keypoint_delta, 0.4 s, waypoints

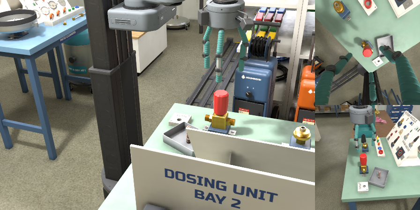R 167 443 957, 0 100 -1, -31 -1 -95, 100. Camera 654, -2 50 87, 100 5 0

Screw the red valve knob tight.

R500488500496500506504500494
